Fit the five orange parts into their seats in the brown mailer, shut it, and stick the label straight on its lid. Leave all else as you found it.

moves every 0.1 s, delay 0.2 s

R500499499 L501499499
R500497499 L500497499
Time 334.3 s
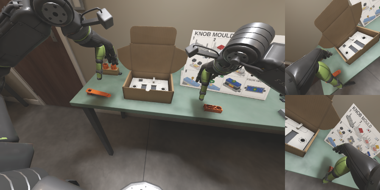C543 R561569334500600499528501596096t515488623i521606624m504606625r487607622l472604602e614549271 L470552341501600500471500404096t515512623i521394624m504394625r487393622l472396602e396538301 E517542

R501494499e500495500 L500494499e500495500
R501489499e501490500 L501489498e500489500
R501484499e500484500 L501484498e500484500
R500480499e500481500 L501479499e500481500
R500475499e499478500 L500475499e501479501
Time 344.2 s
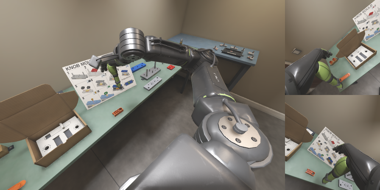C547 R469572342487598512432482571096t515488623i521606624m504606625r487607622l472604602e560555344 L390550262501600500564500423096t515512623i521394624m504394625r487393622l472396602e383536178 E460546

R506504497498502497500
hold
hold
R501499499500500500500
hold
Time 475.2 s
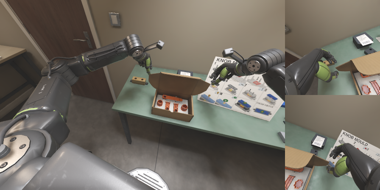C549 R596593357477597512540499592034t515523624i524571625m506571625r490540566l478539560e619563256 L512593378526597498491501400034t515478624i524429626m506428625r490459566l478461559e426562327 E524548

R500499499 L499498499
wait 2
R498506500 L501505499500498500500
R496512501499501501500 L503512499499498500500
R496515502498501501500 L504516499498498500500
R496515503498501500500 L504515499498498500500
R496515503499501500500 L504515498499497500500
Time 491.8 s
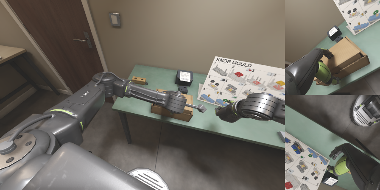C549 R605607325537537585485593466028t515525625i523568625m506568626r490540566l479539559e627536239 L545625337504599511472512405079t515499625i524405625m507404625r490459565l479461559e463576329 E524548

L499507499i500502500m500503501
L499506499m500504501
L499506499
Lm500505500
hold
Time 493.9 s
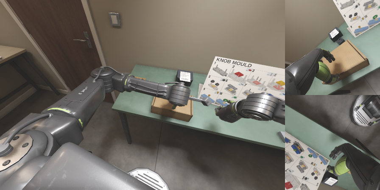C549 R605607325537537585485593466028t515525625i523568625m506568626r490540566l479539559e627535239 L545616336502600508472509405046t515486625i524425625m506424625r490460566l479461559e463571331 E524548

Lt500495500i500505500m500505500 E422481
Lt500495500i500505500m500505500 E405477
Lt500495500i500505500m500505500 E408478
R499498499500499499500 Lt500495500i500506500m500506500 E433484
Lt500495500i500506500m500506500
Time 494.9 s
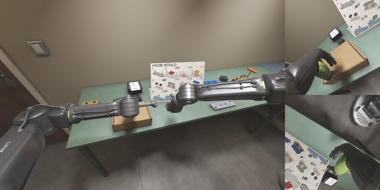C542 R546610360491537592504593463028t515525625i523568625m506568626r490540566l479539559e606538296 L488619342498600508521509403017t515473625i524441626m506440626r490460566l479461559e418574297 E495541

Lt500494500m500505500
Lt500494499 B501500501
Lt500494499 B507498509
Lt500495500 B517495524
L499500502 B526493537
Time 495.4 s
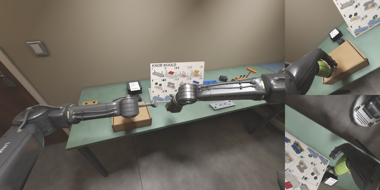C542 R545610361491537592504593463028t515525625i523568625m506568626r490540566l479539559e606538296 L488619342498600508521509403000t515463625i524449626m506449626r490460566l479461559e418574297 E495541

Lt500499500i500501499m500501499 B528492538
Lt500495498i499503499m500503498r500500499 B520494527
Lt501488495i498506497m499506496r500500497l500500498
Lt501489496m499505497l501500497
Lt500498499i499502499m500502499r500500497
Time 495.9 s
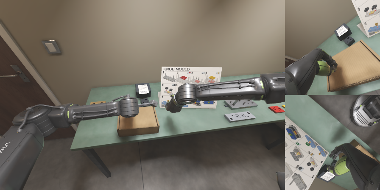C542 R545611360491538592504593462028t515525625i523568625m506568626r490540566l479539559e605538294 L487619342498600508521508403000t515459624i524450626m506450625r490460566l479461559e418573295 E495541

Lm500501500r500500497l501500498
Ll500500498
Lr499499498l500499498
hold
hold
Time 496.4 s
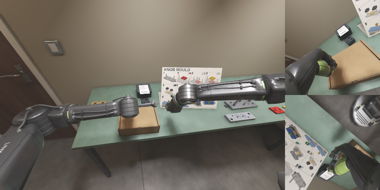C541 R545609361491537593504593463028t515525625i523568625m506568626r490540566l479539559e606538297 L488618343498600509521509403000t515459624i523450625m506450625r491460561l479461556e418574299 E495541

hold
hold
R490502507 L488500496
R480506517 L476502494
R470509525 L464503491
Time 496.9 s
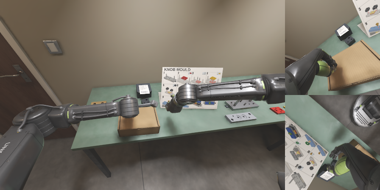C542 R545609361491537592504593463028t515525625i523568625m506568626r490540566l479539559e606538296 L488618342498600509521509403000t515459624i523450625m506450625r490459560l479460555e418574297 E495541

R464511529500499500500 L458503488
R462512530 L456503486e460496475
R463511531 L457503486e462494473
R464511531 L464502488e469495475
R464512531500499501500 L473502491
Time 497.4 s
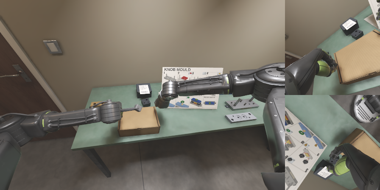C542 R530615374490537592505593463028t515525625i523568625m506568626r490540566l479539559e589542307 L469621336498600509521509403000t515459624i523450625m506450625r490459560l479460555e401574287 E495541

R467515529 L486500495
R472518525500499500500
R483522516
R493523508
R500515502
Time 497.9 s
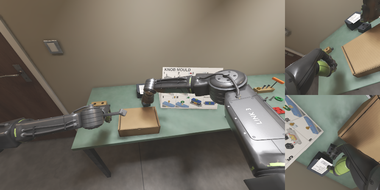C542 R511624391490538592504593462028t515525625i523568625m506568626r490540566l479539559e566552315 L458622333499600508521509403000t515459624i523450625m506450625r490459560l479460555e391572278 E495541

R501506500
hold
hold
hold
hold
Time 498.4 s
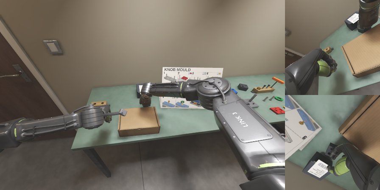C542 R509631393489538592505593463028t515525625i523568625m506568626r490540566l479539559e561558315 L458621333498600508521509403000t515459624i523450625m506450625r490459560l479460555e391572278 E495541

R502499499
R503499499 L502499500
R503499499 L503499500
hold
hold
R499504506
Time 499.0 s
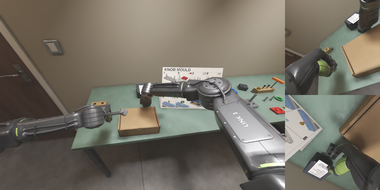C542 R510631394489538592505593463028t515525625i523568625m506568626r490540566l479539559e562558315 L458622333498600508521508403000t515459624i523450625m506450625r490459560l479460555e392572279 E495541

R498508514
R498506517
R498503516
R499500514
R500499512
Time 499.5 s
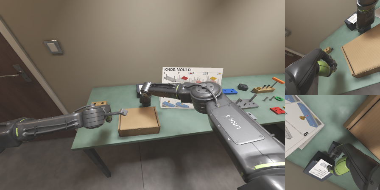C542 R509634400489538592505593463028t515525625i523568625m506568626r490540566l479539559e557562315 L458622333498600508521508403000t515459624i523450625m506450625r490459560l479460555e392572279 E495541

R500498507
hold
hold
Rt500507500i500496500m500494500
hold
Rt500506500i500496500m500494500
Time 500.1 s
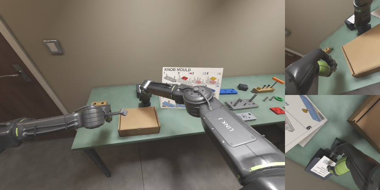C542 R508635405489538592505593463028t515525625i523568625m506568626r490540566l479539559e552566314 L458622333498600508521508403000t515459624i523450625m506450625r490459560l479460555e392572279 E495541

Rt500506500i500496500m500494500
Rt500505500i500496500m500494500
Rt500505499i500495500m500494499
Rt500506499i500495500m500494499
Rt500505500i500495500m500495500
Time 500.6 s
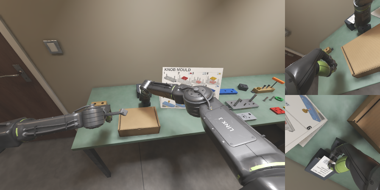C542 R508635405489538592505593463010t515535625i523562625m506559626r490540566l479539559e552566314 L458622333498600508521508403000t515459624i523450625m506450625r490459560l479460555e392572279 E495541

Ri500495500m500496500
Rt500498500i500495500m500497500
R501499499i500495500m500499500
Rt500506498i500499499m500498499
Rt501512497i499499498m500498498r500500498l500500499
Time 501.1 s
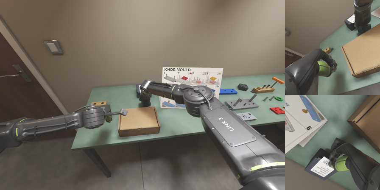C542 R508634405489537592505593463000t515539625i524554626m506553626r490540566l479539559e552566315 L458622333498600508521509403000t515459624i523450625m506450625r490459560l479460555e392572279 E495541

Ri499499499m500496498r500500497l500500497
R501498499i499497499m499494497
R501492501t501508498r500500497l501500498
R500485503r500500497l501501498
R500482504l501501498
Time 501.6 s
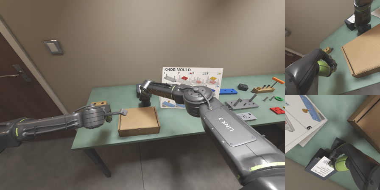C542 R508635405489537592505593463000t515541624i523554625m507553626r490540564l479540557e552566314 L458622333498600508521508403000t515459624i523450625m506450625r490459560l479460555e392572279 E495541

R500483504t501508497r500500497l500500498e495491500
R500482503l500500498
R500481504r500501497l500500498
R500480503m500496498l500501498
R501477502
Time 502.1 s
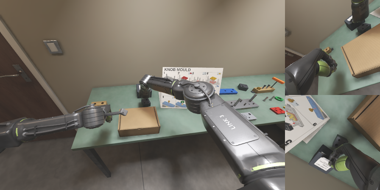C542 R508626407489537592505593463000t515541624i523553625m506552625r490540559l479540554e551561315 L458622333498600508521508403000t515459624i523450625m506450625r490459560l479460555e392572279 E495541

R501474501t500508497m500496498r499501499l500501499
R501476500
R501484499
Rr500501499
R501498499
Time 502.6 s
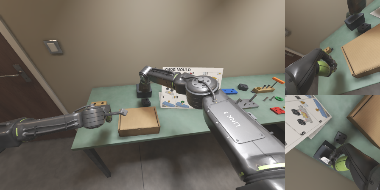C542 R507614409489537592505593463000t515541624i523553625m506552625r490542557l478541552e551556315 L458622333498600508521508403000t515459624i523450625m506450625r490459560l479460555e392572279 E495541

hold
hold
hold
hold
R500497488 L503498502500506500500
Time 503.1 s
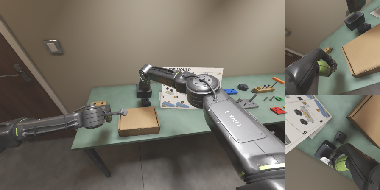C542 R507613409489538592505593463000t515541624i523553625m506552625r490542556l478542551e551555315 L458622333498600508521508403000t515459624i523450625m506450625r490459560l479460555e392572279 E495541

R498496477 L505498505500513500500
R497494464e525479498 L507497508500519500500
R496492454e525475497 L509496510501523500500
R495491450500500501500e522476496 L511496512501526500500
R494492450 L512496513500528500500
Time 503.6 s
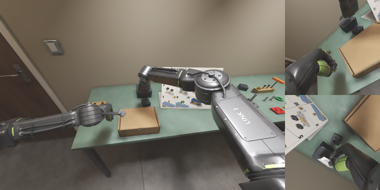C542 R506612400489537592505593463000t515541624i523553625m506552625r490542556l478542551e558550315 L460621335500600508504508400000t515459624i523450625m506450625r490459560l479460555e390571277 E495541

R494492450500500500500 L512496513500530500500
R493492450 L511496513500530500500
R493492450 L511496512500529500500e504488507
R493492449 L512496512500529500500
R494491450e499485496 L512495513500530499500
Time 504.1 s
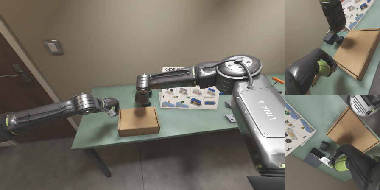C542 R503608373488537592504593463000t515541624i523553625m506552625r490542556l478542551e568539313 L466620343504600508453509412000t515459624i523450625m506450625r490459560l479460555e388566276 E495541

R494492450 L512495513500530499500
R494496452500500500500 L512495512501528500500
R494501458 L512496510500526500500
R497512473 L510497507500521499500
R499520489 L507498504500515499500
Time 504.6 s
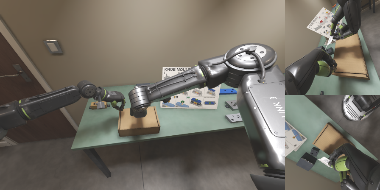C542 R499604346488537592504593463000t515541624i523553625m506552625r490542556l478542551e567532311 L472617351509600505415510448000t515459624i523450625m506450625r490459560l479460555e395564283 E495541

R500516496 L504498502501509500500
R501507499
R501501499t499508497i500498499r500501499 L501498499500501500500
hold
hold
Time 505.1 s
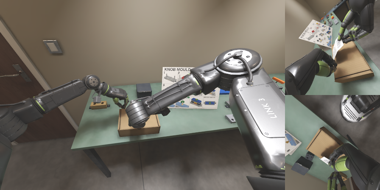C542 R498611339489537592504593463000t515541624i523553625m506552625r490542556l478542551e564535312 L474617354510599503405511470000t515459624i523450625m506450625r490459560l479460555e401567288 E495541

hold
hold
hold
R500509498
R499517498500501500500e497519505 L503499499
